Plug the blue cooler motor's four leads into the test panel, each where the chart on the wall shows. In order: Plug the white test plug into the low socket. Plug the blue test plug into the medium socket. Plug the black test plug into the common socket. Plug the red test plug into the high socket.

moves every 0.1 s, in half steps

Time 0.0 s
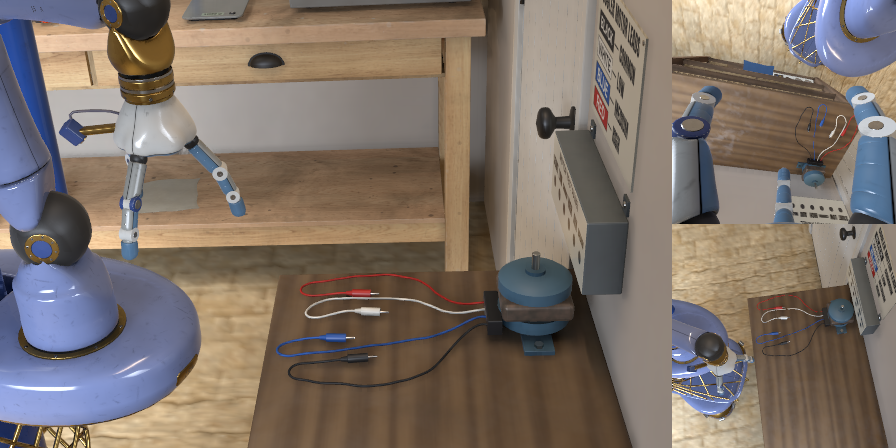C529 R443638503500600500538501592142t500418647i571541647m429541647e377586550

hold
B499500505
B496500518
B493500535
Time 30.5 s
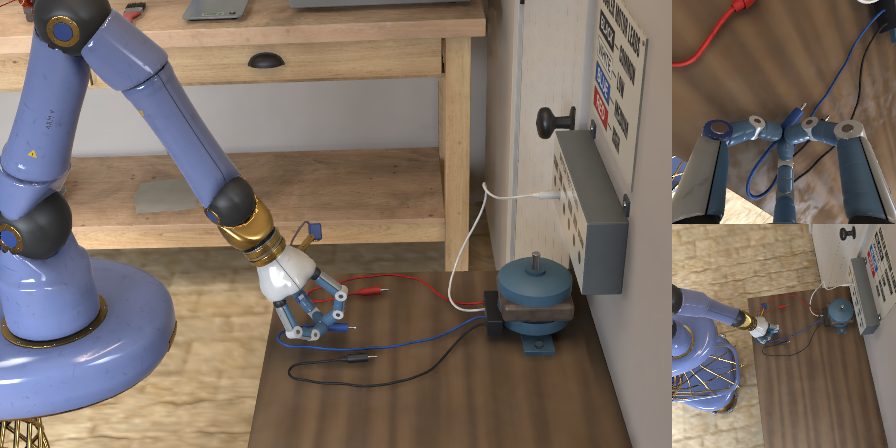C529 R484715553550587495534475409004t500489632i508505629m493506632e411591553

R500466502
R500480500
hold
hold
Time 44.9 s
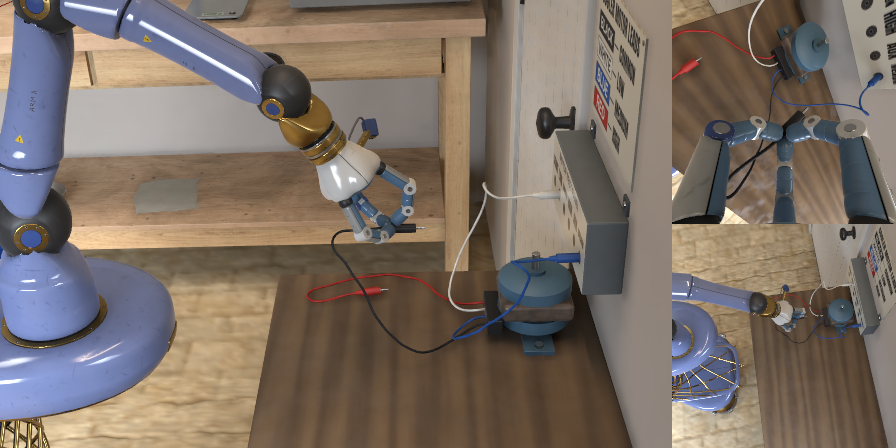C529 R513671548555584499542472414005t500490632i510506629m492506633e404588565

R580450533498504494500
R587468537498504494500
R591484537498506494500t500505497i498499499m507495495
R593498538498506494500i497498499
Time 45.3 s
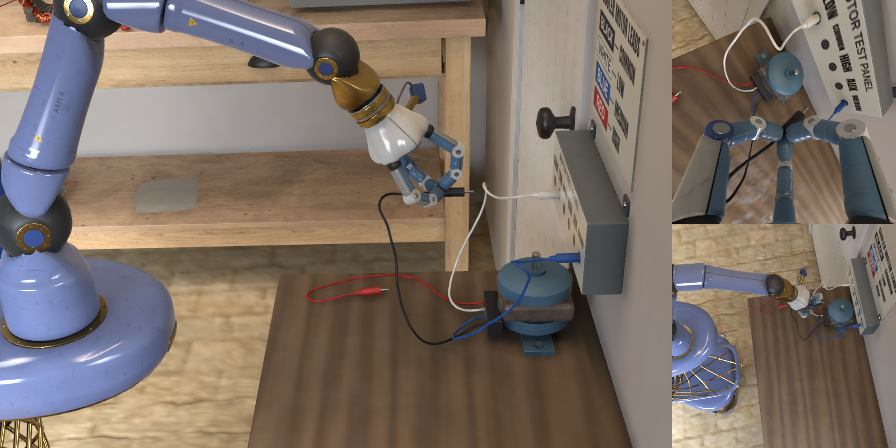C529 R531663555557582496538469413005t500490632i510506629m492506633e416593570

R593512538500504494500
R590524533t500506497m508494494
R582534527
R567542517
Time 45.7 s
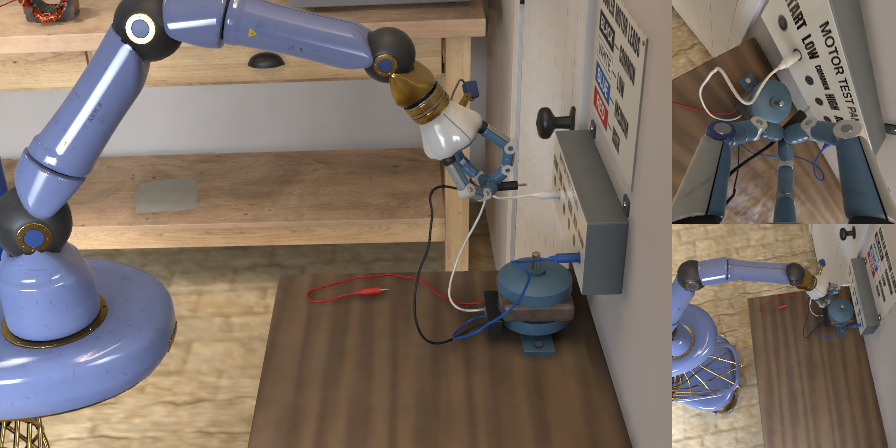C529 R550667563558581495536469412002t500491632i508504628m493507633e433604575

R547548510
R530542502
R518534499
R508518499m507494495
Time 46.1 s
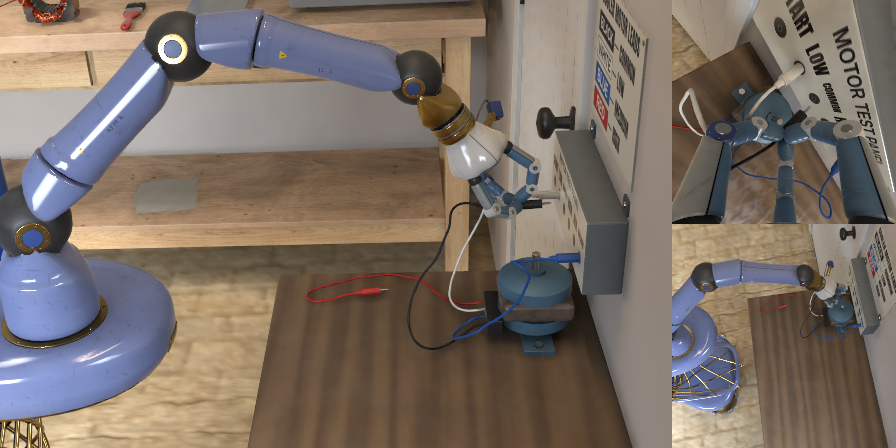C529 R558676564559581495536469412002t500491632i508504628m493507633e441611575

Rt500504498i500501501m506494496
hold
Ri500500501
R502500500498502500500t500505497
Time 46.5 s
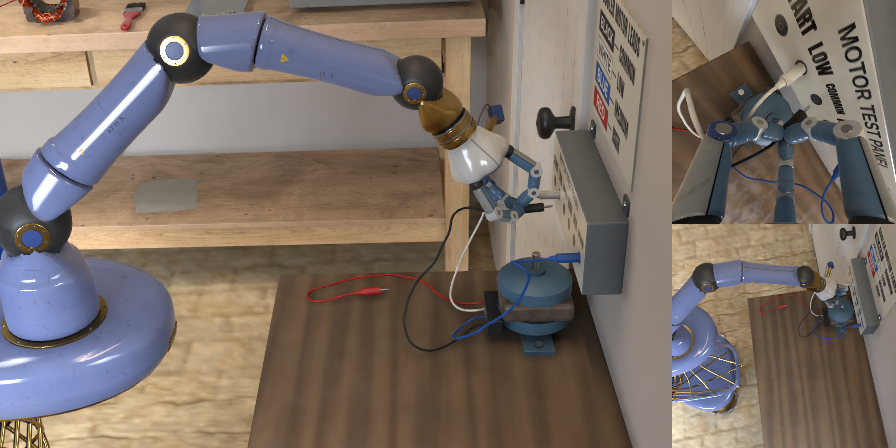C529 R558677564559580495536469412002t500491633i508504629m493507634e441611575

R506498500494504504500
R512496503489508509500
R512496503491506507500
R510498503
